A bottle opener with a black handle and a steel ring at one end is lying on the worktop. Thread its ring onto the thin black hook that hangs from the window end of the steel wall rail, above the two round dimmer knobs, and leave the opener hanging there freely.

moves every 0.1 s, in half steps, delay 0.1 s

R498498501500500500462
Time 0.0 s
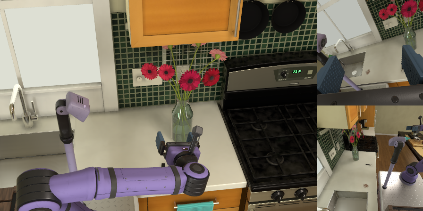C538 R510727500474507596594523524094e423710429

R495506509499494498500
R490518520499486494500
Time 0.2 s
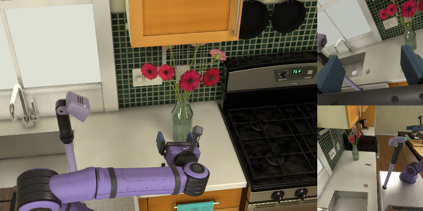C538 R510727500474507596594523524080e423710429

R486532536499478489500
R481544547500470487500
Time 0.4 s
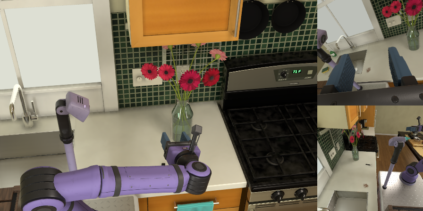C538 R509730503468508594593520530056e425709429

R479552553499466485500
R477554553499466485500
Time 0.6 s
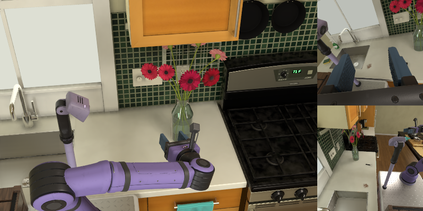C538 R508735508457510590590515542056e431707431

R475554554497464486500
R476554552497464486500
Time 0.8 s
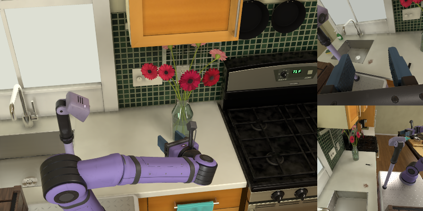C538 R505741514446513583584510553056e438704435

R477554553497464486500
R478554551497466486500
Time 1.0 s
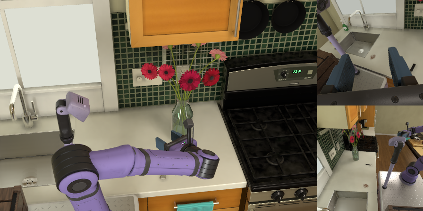C538 R503748520436517575576506564056e445702441

R480554550499466485500
R482554549499464485500
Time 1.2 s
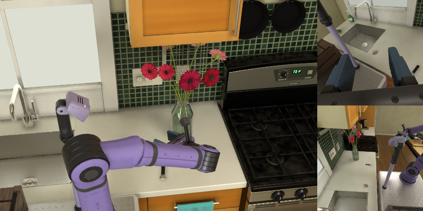C538 R501754526428521566568503574056e451700449

R482554549497464484500
R483556551497464484500
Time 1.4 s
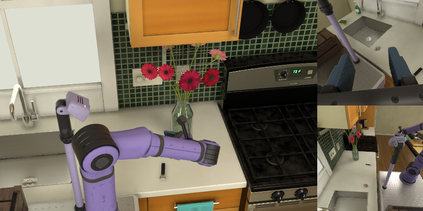C538 R499760531421526555557499582056e456699457

R485554547497464486500
R487554546498464487500
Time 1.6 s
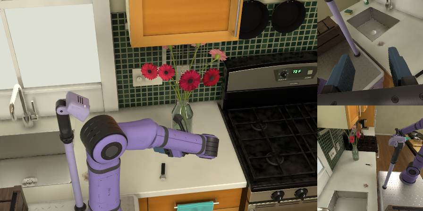C538 R498766536415531543545497589056e461698466

R489556546500464487500
R489558546500464487500
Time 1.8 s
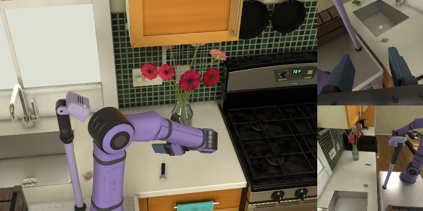C538 R497772541412535531532496595056e465699476

R491556545500466487500
R491556545499464489500e521520588
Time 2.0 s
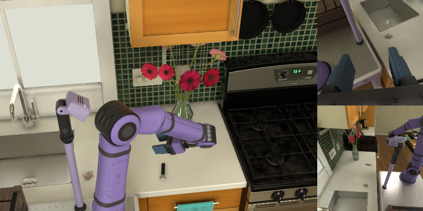C538 R496779547410540519518494598056e469700486

R491556545499464489500
R492558544501464488500
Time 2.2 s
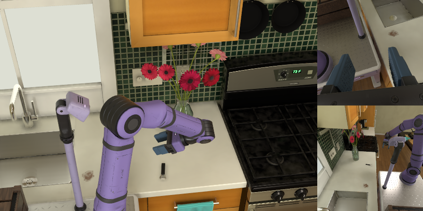C538 R495785552410543506504494600056e472702495

R493558541502464490500
R492558542502464490500
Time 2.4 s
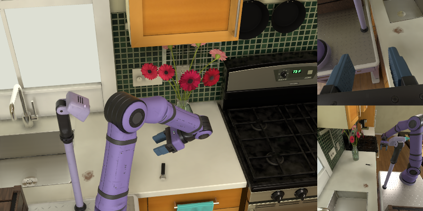C538 R495792556412547494490494599056e474705504

R492558542502464490500
R493558541503462492500
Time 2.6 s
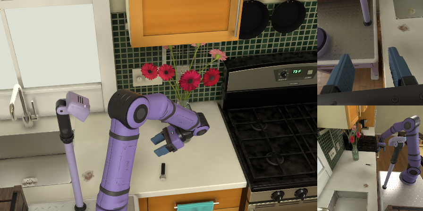C538 R494798561415550482476494597056e475709513

R496560542505462491500e502538572
R494560543504464489500e496538569
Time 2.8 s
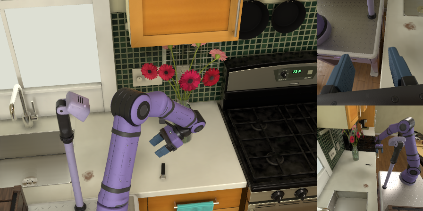C538 R494805566420552470461493592056e477712521

R493558541504464489500e495538563
R496560542505464488500e496538560
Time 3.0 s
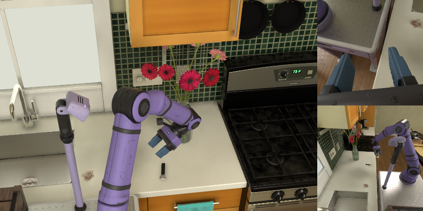C538 R493812571427556460449494586056e476717529

R498560541505464488500e494540556
R499560543505464488500e492540555
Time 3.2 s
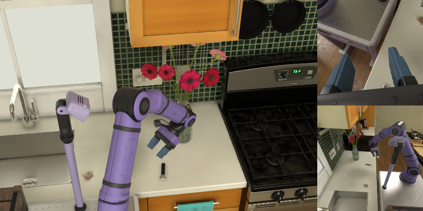C538 R493819576436560452437495577056e476721535

R499558543506464490500e488540553
R501558542508464489500
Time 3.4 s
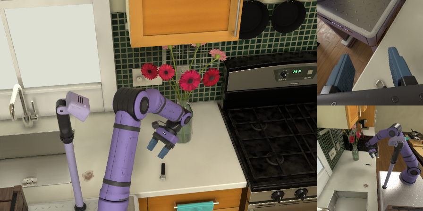C538 R493826581445563445427496568056e475726542

R503558543507464488500
R503558543507464488500
